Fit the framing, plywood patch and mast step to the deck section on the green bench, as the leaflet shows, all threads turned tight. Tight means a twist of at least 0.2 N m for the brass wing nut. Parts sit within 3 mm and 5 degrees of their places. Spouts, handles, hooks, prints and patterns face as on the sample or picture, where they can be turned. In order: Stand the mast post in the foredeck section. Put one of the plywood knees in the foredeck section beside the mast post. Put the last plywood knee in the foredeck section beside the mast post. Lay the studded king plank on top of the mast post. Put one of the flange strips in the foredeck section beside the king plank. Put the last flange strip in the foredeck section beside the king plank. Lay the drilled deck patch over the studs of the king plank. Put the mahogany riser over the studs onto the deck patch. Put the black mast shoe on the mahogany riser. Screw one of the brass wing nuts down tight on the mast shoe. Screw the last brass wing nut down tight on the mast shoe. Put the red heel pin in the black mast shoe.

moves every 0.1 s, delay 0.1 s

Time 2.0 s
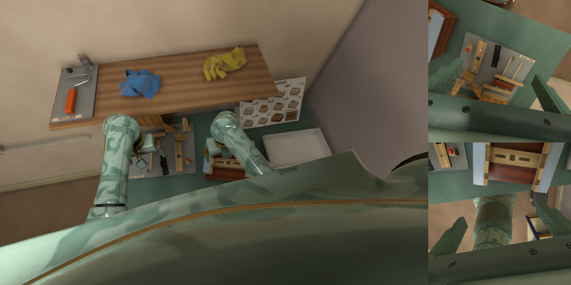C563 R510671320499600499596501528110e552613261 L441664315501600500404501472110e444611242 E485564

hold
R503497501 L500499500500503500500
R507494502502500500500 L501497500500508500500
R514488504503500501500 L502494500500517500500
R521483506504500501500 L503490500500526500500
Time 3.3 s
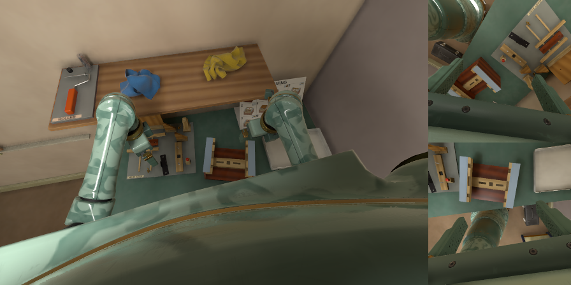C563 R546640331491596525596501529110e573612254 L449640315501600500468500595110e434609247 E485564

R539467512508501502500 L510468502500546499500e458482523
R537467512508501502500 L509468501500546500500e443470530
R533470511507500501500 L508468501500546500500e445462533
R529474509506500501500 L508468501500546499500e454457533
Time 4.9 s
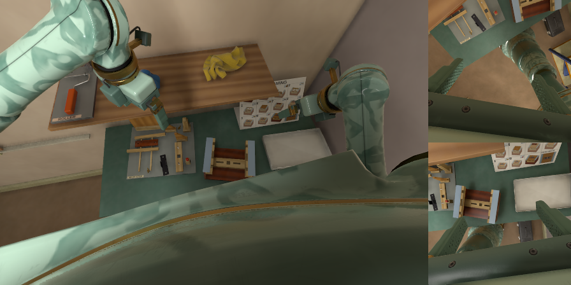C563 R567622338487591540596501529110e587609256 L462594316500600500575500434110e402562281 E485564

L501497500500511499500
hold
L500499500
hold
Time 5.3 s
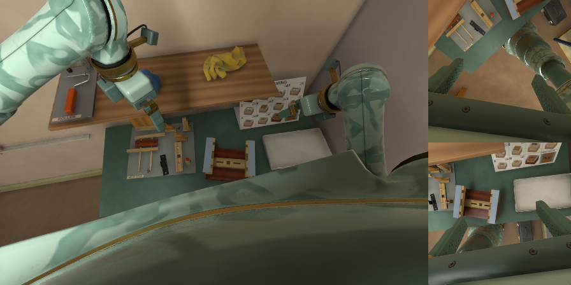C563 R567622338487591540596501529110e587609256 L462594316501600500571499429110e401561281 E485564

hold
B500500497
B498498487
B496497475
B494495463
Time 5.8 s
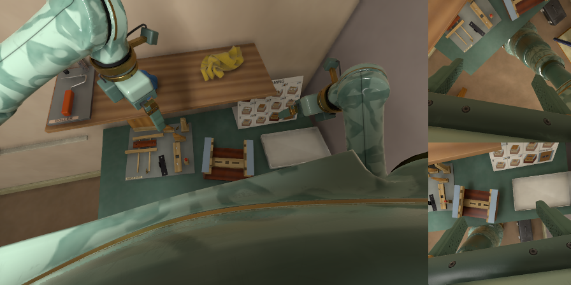C563 R567622338487591540596501529110e588609256 L462594316501600500571499430110e402561281 E485564

B493494452
B492493442
B490492434
B489491428
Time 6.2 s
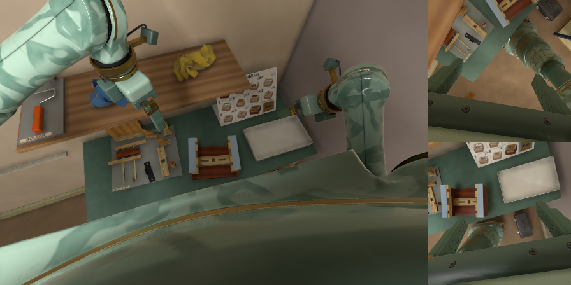C563 R567622338487591540596501529110e587609256 L462594316501600500571499430110e401561281 E485564

B489491425
B489491424
B488491424
B489491427
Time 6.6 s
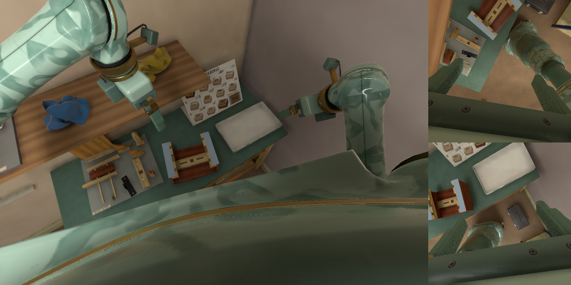C563 R567622338487591540596501529110e587609256 L462594316501600500571499430110e401561281 E485564

B490492433
B491493440
B492494448
B494495458
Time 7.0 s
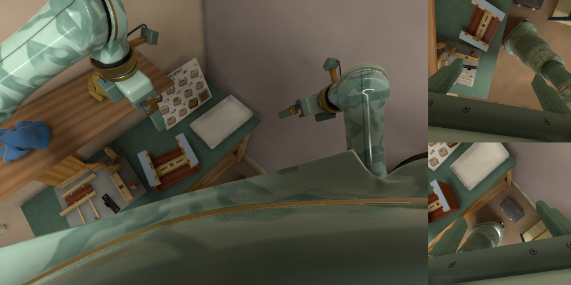C563 R567622339487591540596501529110e586609258 L462594316501600500571499430110e400561280 E485564

B496496470
B498498483
hold
hold
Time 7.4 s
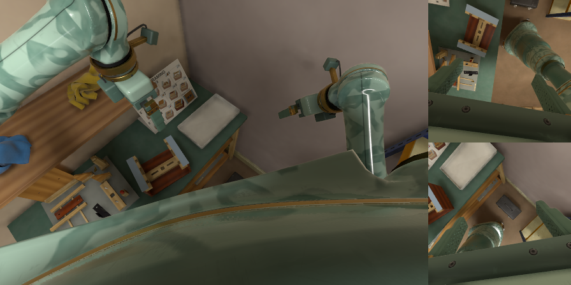C563 R567622338487591540596501529110e587609256 L462594316501600500571499430110e401561282 E485564

hold
hold
hold
hold
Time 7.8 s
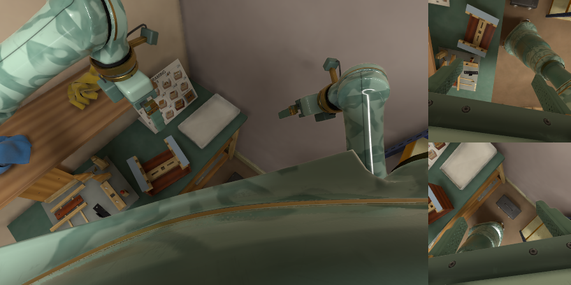C563 R567622338487591540596501529110e587609256 L462594316501600500571499430110e401561282 E485564

R500501500 L500501500
R499503500e508501500 L499504500e498499501
R499507499e515502500 L499507500e496499501
R500510499e515505500 L500510499e496502501
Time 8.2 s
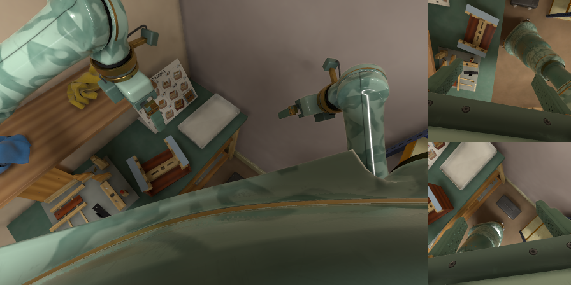C563 R567622338487591540596501529110e591608256 L462594316501600500571499430110e401559282 E485564

R501513500e513508501 L501513499e497507501
R501517500e513512501 L501516500e498510501
R500520500e513514501 L500519500e498513501
R500522500e512515500 L500522500e498515500
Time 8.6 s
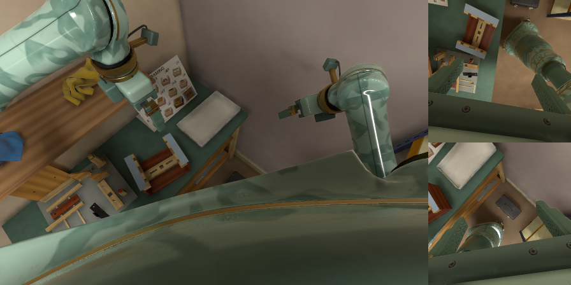C563 R567622338487591540596501529110e596604256 L462594316501600500571499430110e400555282 E485564

R500524500e511515499 L500524500e498518500
R500524499e509516499 L500524500e498519499
R501499500 L502498500
L502500498
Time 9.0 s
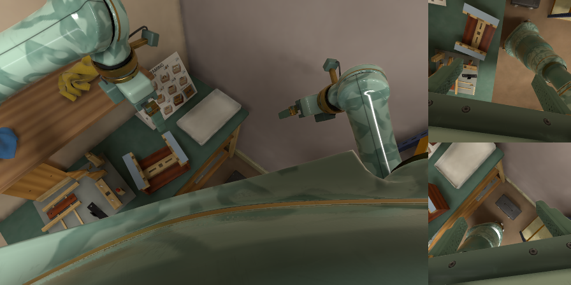C563 R567623338487591540596501529110e597604256 L462595316501600500571499430110e399555282 E485564

hold
hold
hold
E498500
E484496
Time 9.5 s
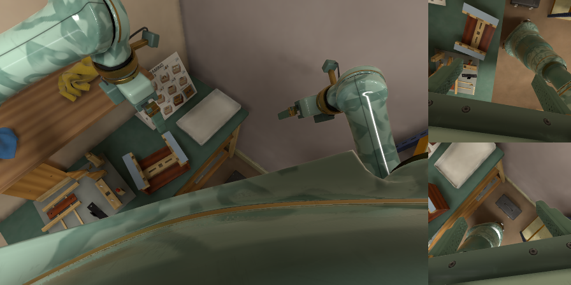C563 R567623338487591540596501529110e597604256 L462595315501600500571499430110e399555282 E485564

E457490
E424481
E392474
E369468
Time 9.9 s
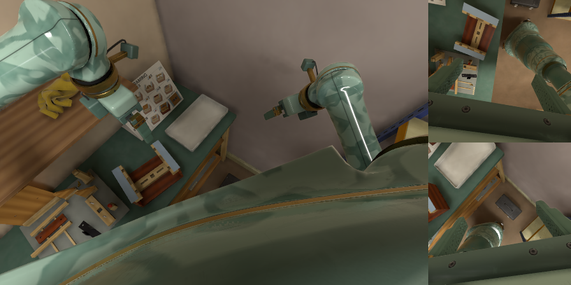C561 R545624348479591537588501548110e591605274 L447596305501600500584499446110e392556259 E473561

E356465
E356465
E370468
E394474
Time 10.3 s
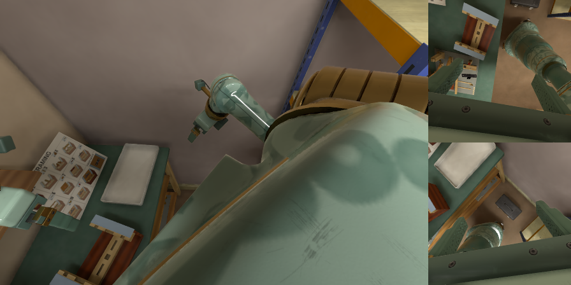C552 R473626350462591518545501589110e554607315 L418598258501600501600499503110e398558189 E438552

E428483
hold
hold
hold
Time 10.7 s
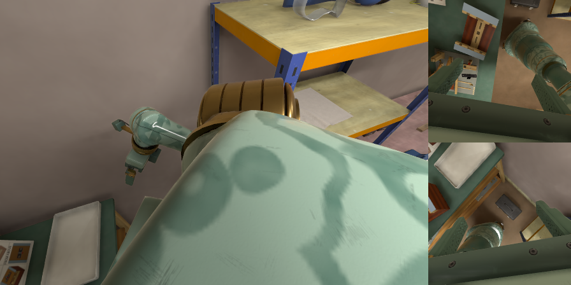C548 R438627333458591506515501599110e526609326 L414599229501600501594499534110e417559158 E420548

hold
hold
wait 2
R497498499
R492496498
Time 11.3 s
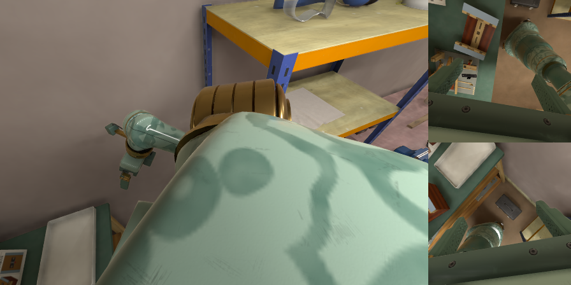C548 R437627333458591505515501599110e525609326 L414599229501600501594499535110e418559157 E420548

R484493496
R478490494
R472487492
R468486491
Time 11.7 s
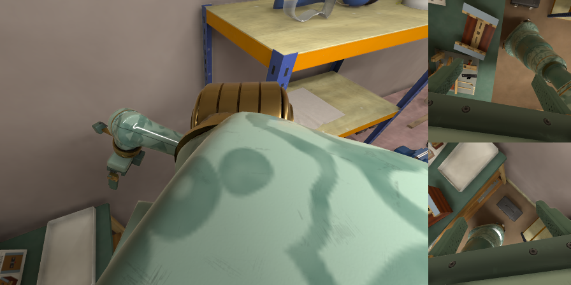C548 R428623330459591505515501599110e514609329 L414599229500600501594499535110e418559157 E420548

R466485491e457499503
R467485491e458498500
R470486492e464496499
R475488493
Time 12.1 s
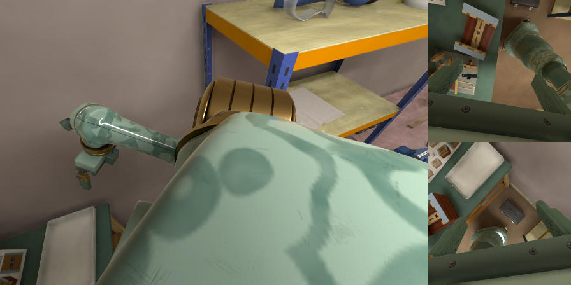C548 R413616326459591506515501599110e496607329 L414599229501600501594499535110e418559157 E420548

R483492495
R490494497
R496497498
R499499499
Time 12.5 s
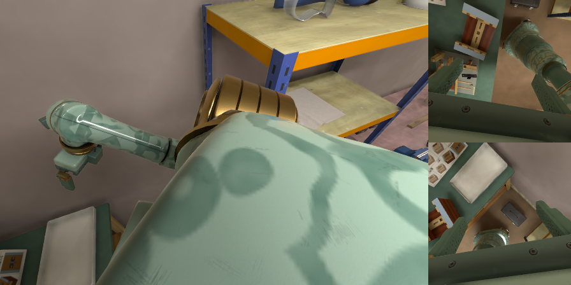C548 R409615325459591505515501599110e490606329 L414599229501600501594499535110e418559157 E420548

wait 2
L500500500
R501501500 L500502500
R501504500e502501507 L501504500e500504500
R500508500e502503512 L501507500e499504499
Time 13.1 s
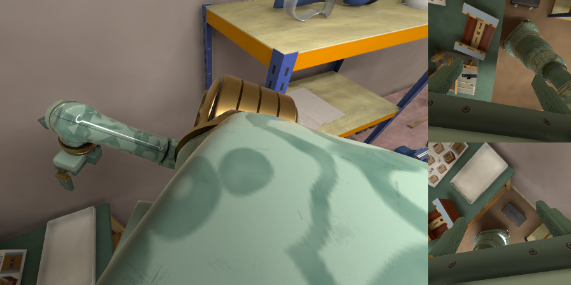C548 R409615325458591505515501599110e491606330 L414599229501600501594499535110e418560157 E420548

R500511500e502506513 L500511500e498505499
R500514500e502508511 L500514500e498508499
R500517500e502511511 L500517500e499512499
R501520500e502513511 L500519500e499515499
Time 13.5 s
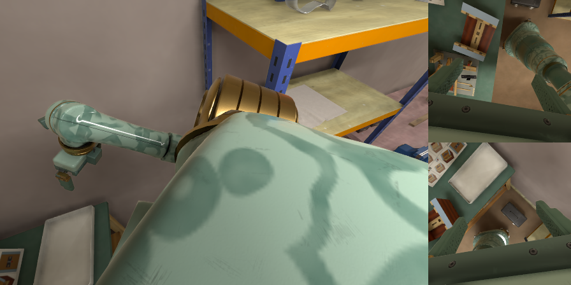C548 R409615325459591505515501599110e492604335 L414599229501600501594499535110e417558157 E420548

R501522500e503515510 L500522500e499518499
R500525500e504516508 L501525500e500520499
R500524500e503516507 L501524500e500519499
R501521500e502516507 L500522500e499518499
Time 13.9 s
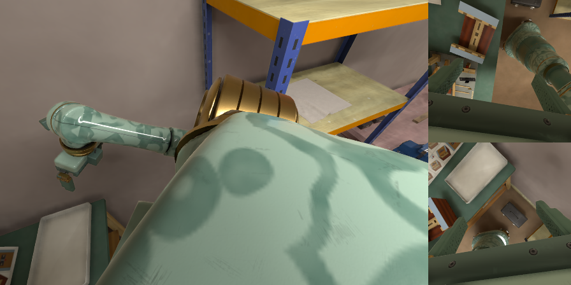C548 R409617325459591505515501599110e493601338 L415601229501600501594499535110e417557156 E420548

R501519500e501516507 L500520499e499518499
R500521500e501516507 L500521499e499519499
R500521500e501516506 L500521500e499519500
R500520500e500516505 L500519500e499518500
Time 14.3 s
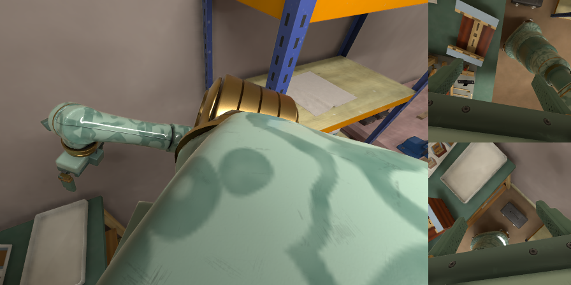C548 R409617325459591505515501599110e494598341 L415601229501600501594499535110e417555156 E420548

R500519500e501516505 L501519500e499518500
R501519500e501516505 L501519500e499517500
R501519499e500516505 L500519500e499517500
R500519500e500516506 L500519500e498517499
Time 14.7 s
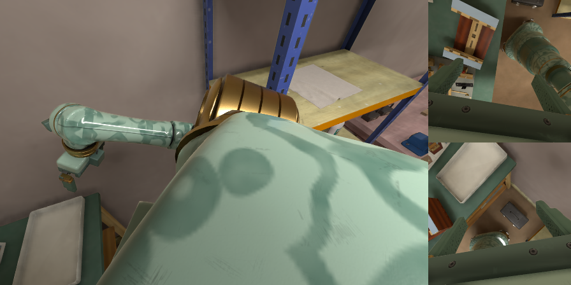C548 R410617325458591505515501599110e494598343 L415601229501600501594499535110e417555156 E420548

R500521500e500517505 L500521500e499519499
R500520500e500517505 L500520500e499519500
R500519500e500516505 L500519499e498519500
R501519500e500516505 L501519499e498518499
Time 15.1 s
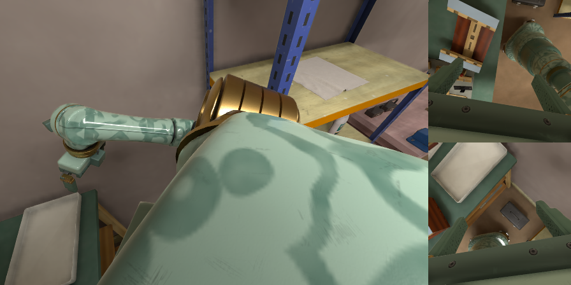C548 R410617325459591505515501599110e495596345 L416601229501600501594499535110e417554156 E420548

R501520500e500516505 L501520500e498518500
R500520500e499516505 L500520500e498518500
R500521500e500517505 L500521500e498520500
R500521500e500517505 L500521500e498520500
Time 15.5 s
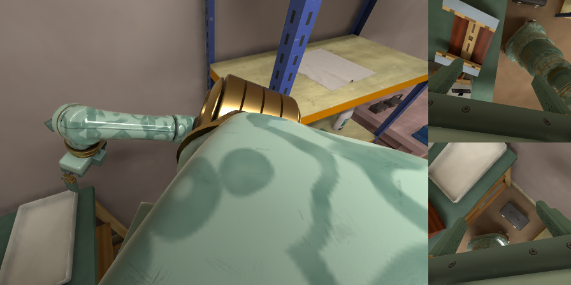C548 R411617325459591505515501599110e496593347 L417601228501600501594499535110e417553155 E420548

R501520499e499516505 L501520500e497519500
R501520500e499517505 L501521500e497519500
R500520500e499517505 L501521500e497520500
R500521500e499517505 L500521500e497520500
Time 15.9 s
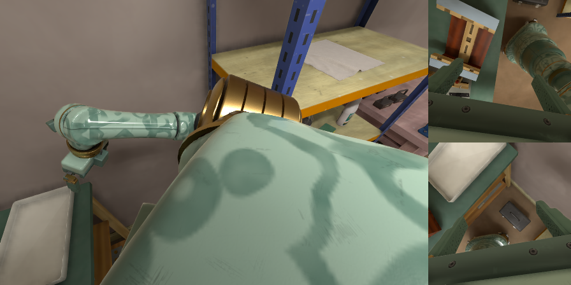C548 R413616324459591505515501599110e497591349 L419601228501600501594499535110e418552155 E420548

R500522500e500517505 L500521500e497520500
R500521500e499516505 L500520500e497519500
R500520500e499515505 L500520500e497519500
R501519500e499515505 L500519500e496518500
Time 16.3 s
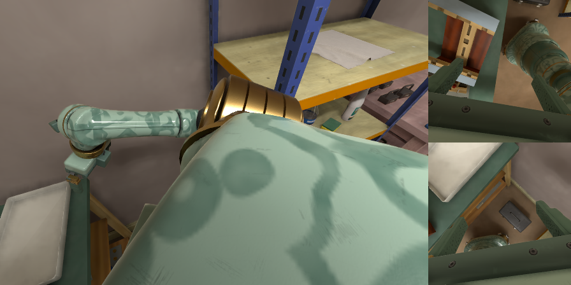C548 R414617324459591505515501599110e499590351 L420601228501600501594499535110e418552155 E420548

R501519500e498516505 L501519500e496518500
R500521499e498516505 L501521500e496519500
R500521499e498515506 L500521500e496519500
R500520500e498515506 L500520500e495519500
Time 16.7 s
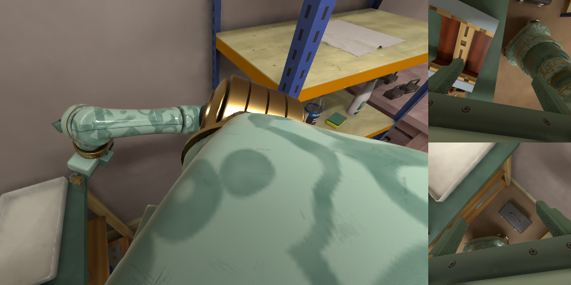C548 R417617324459591505515501599110e500588353 L422601228501600501594499535110e418551155 E420548

R500520500e499516506 L501521500e495520500
R501520500e498515506 L501520500e495519500
R501520500e498514506 L500520500e495519500
R500520500e498513506 L500520500e495518500
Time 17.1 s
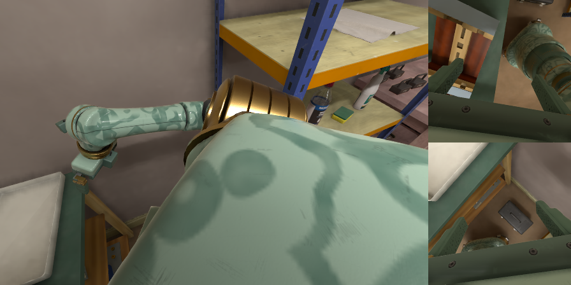C548 R420616323459591505515501599110e503584355 L425600227501600501594499535110e419549154 E420548

R500520500e498512507 L500519500e495517500
R501518500e498511507 L501517500e494516500
R501514500e497510508 L501515500e494514500
R500510499e496508507 L500512500e494510500
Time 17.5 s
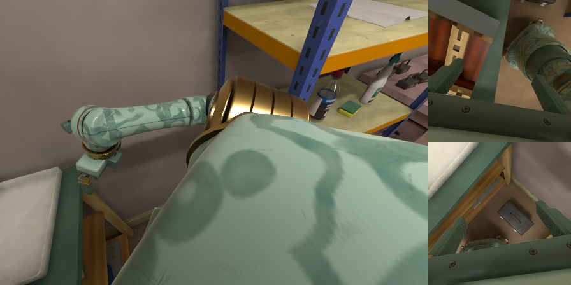C548 R423616323459591505515501599110e505581358 L428600227501600501594499535110e419548154 E420548

R500508500e497503506 L500508499e496506500
Re499498505 L501504499e498502500
R501501500
hold
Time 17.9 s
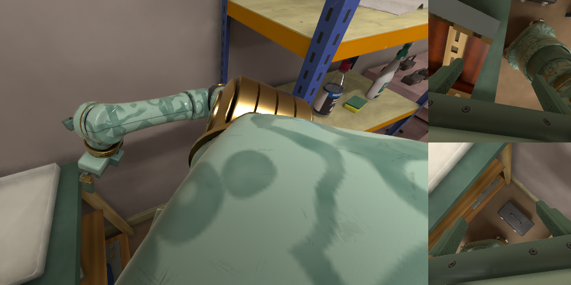C548 R424614323459591505515501599110e505577360 L430598226500600501594499535110e420545154 E420548

hold
hold
E507500
E525499
E552499
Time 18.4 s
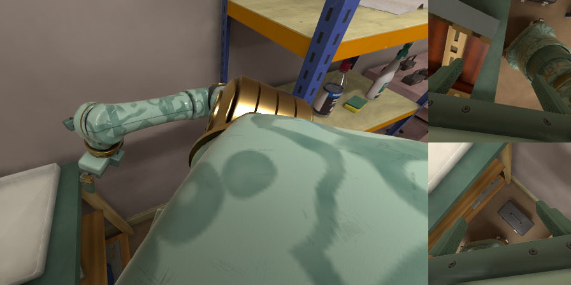C548 R426614324459591506516501599110e507577360 L430598227501600501594499533110e418545155 E421548

E583498
E611498
E635497
E652497
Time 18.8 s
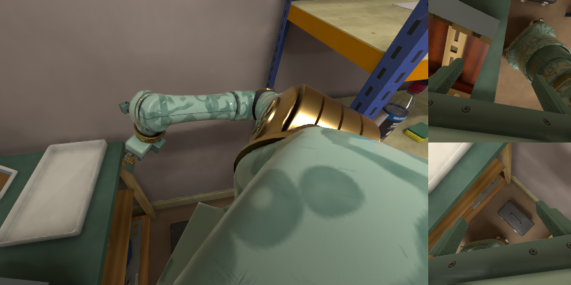C547 R463614345464591520550501587110e552577350 L433598254501600500600499498110e397546190 E442548

E663497
E666497
E662497
E651497
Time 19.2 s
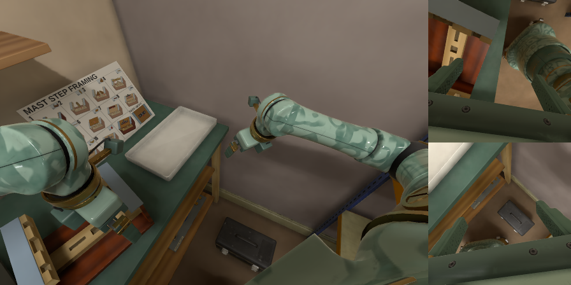C547 R545614345485591539594501534110e617578291 L463599294501600500575499434110e395546269 E482547

E632497
E607498
E577498
E545499
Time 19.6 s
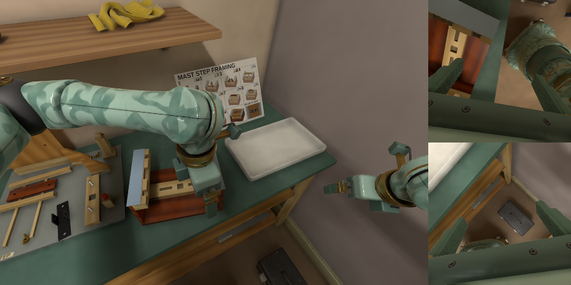C546 R599615305508591541598501479110e631578222 L502599306501600499529499404110e431546321 E514546

hold
hold
hold
hold
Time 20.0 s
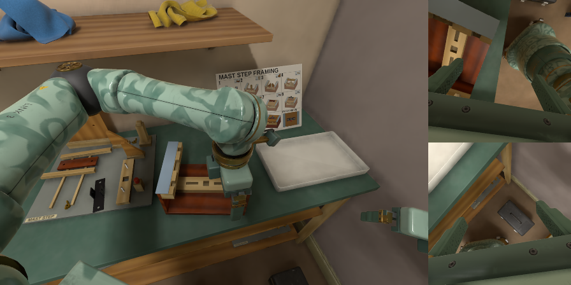C546 R606615294512591540595501469110e629578208 L510599306500600499518499402110e441546328 E520546

hold
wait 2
Le500513499
Le501525497
Le502530495
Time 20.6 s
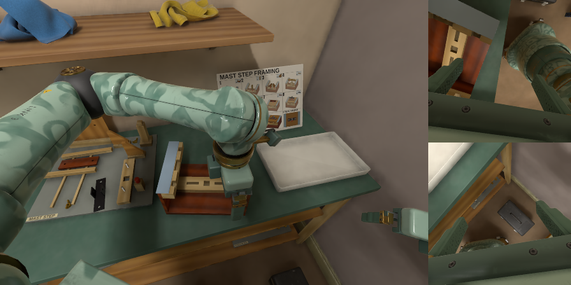C546 R606615294512591540595501469110e629578208 L510599306501600499518499402110e441551328 E520546

Le503530494
Le504526494
hold
hold
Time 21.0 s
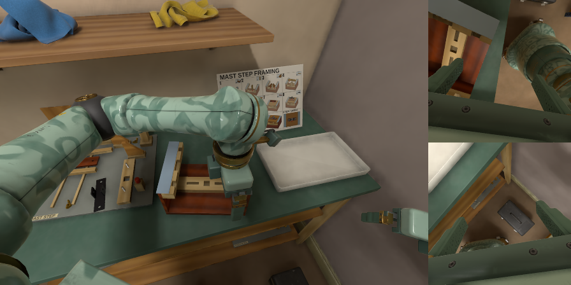C546 R606615294512591540595501469110e629578208 L511599306501600499518499402110e442561325 E520546

hold
L497499501500498500460
L494498503500495500460
L489495506500491500460
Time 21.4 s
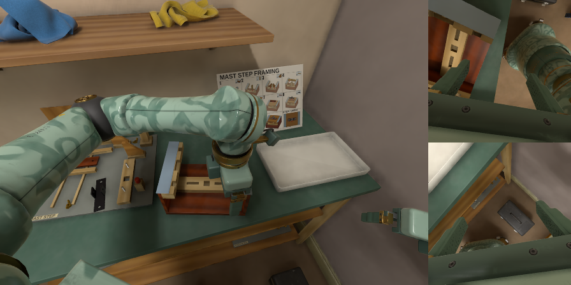C546 R606615294512591540595501469110e629578208 L509599306501600499521499402070e441561326 E520546

L483493509500488500475
L476491514500484500500
L470490519500481501500
L465491522501480501500e462489495
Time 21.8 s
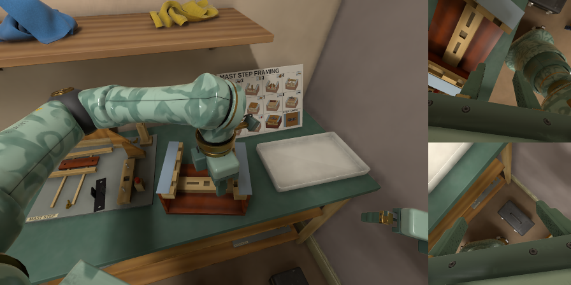C546 R606615294512591540595501469110e629578208 L500595312501600500543500410045e429555325 E520546

L462494523501480500500e458494490
L459499524501481500500e456497486
L457503525501481500500
L457509525501481501500
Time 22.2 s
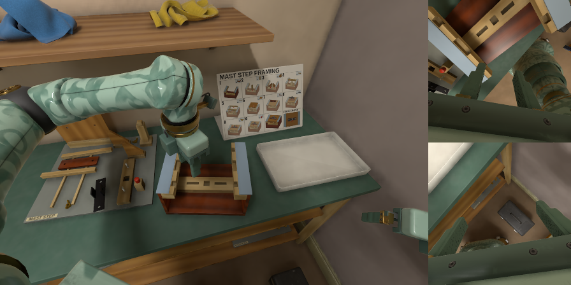C546 R606614294512591540595501469110e629578208 L480595324501600501570500429045e411553319 E520546

L456513525501481501500
L456517526501481500500
L457520527502482500500
L459523529502483501500
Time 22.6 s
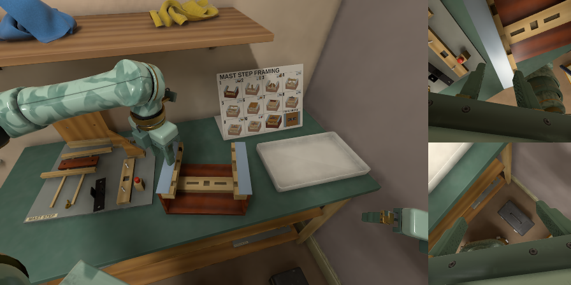C546 R606614294512591540595501469110e629578208 L461603335500600503587502451045e395555308 E520546

L462523531502484501500
L465522534501484500500
L467520537501485500500
L469516540501486500500
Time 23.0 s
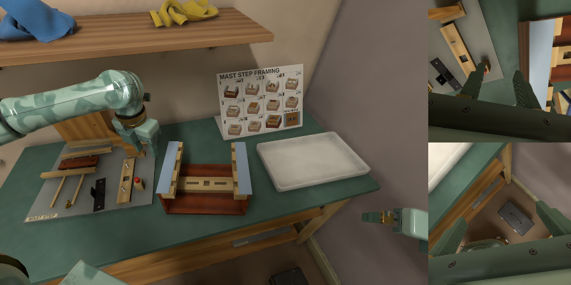C546 R606614294512591540595501469110e629578208 L446612350499600503596502473045e390556302 E520546

L472511543501486500500
L476505547500486500500
L479500549500487499500
L482496549500487499500
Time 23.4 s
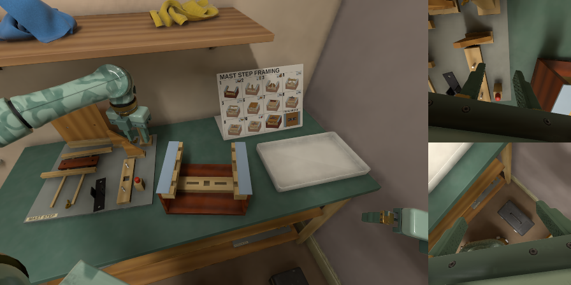C546 R606614294512591540595501469110e629578208 L436614367499600502600501491045e395558306 E520546

L485493548500487499500
L490492543499488499500
L494493535499489500500
L497494524500491500500
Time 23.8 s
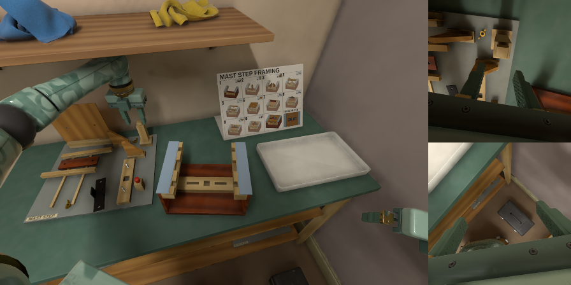C546 R606614294512591540595501469110e629578208 L430612385500600500600500509045e408558316 E520546

L499496515500494500500
hold
L502499502
L501499501501500500500
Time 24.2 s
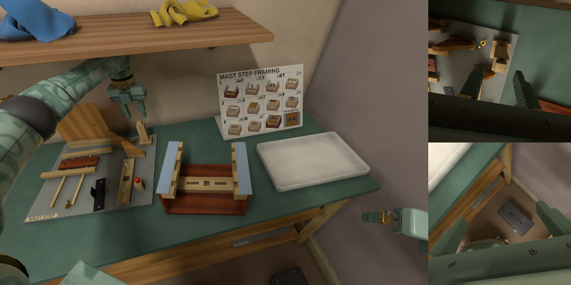C546 R606614294512591540595501469110e629578208 L429611390500600500599500515045e413557319 E520546

L501499500
hold
hold
L500503499
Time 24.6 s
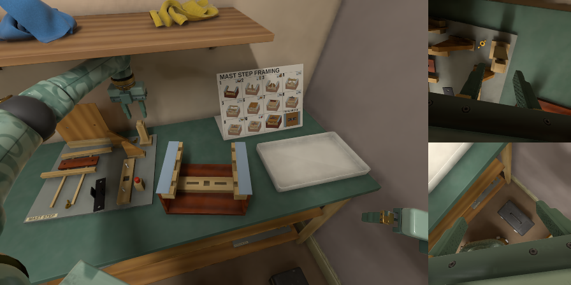C546 R606614294512591540595501469110e629578208 L430611390500600500599500515045e412557319 E520546

L500507498500499500500
L501512498499498500500
L501516498
L500519499500499500500
